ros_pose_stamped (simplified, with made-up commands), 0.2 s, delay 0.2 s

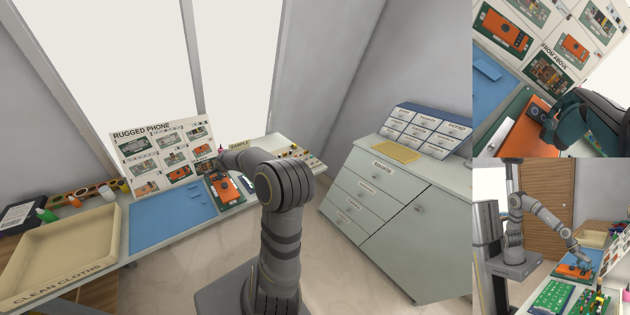R 530 -53 884, 0 0 -100, 98 -18 0, 0, tips 15 28 91, 16 45 92, 5 37 62. Base. Camera 16 120 1441, 69 -35 -63, -46 -89 0
pose: {position: {x: 0.5300, y: -0.0530, z: 0.8841}, orientation: {x: 0.768, y: 0.641, z: -0.002, w: 0.000}}
gripper: {position: 0.0000}
thumb: {thumb_x: 0.0149, thumb_y: 0.0285, thumb_z: 0.0908}
index: {index_x: 0.0158, index_y: 0.0445, index_z: 0.0922}
middle: {middle_x: 0.0054, middle_y: 0.0367, middle_z: 0.0624}
base: {forward: 0.0000, left: 0.0000, turn_left: 0.000}

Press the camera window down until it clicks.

pose: {position: {x: 0.5295, y: -0.0525, z: 0.8765}, orientation: {x: 0.768, y: 0.641, z: -0.002, w: 0.000}}
thumb: {thumb_x: 0.0149, thumb_y: 0.0347, thumb_z: 0.0905}
index: {index_x: 0.0158, index_y: 0.0424, index_z: 0.0916}
middle: {middle_x: 0.0054, middle_y: 0.0367, middle_z: 0.0626}
base: {forward: 0.0000, left: 0.0001, turn_left: 0.000}
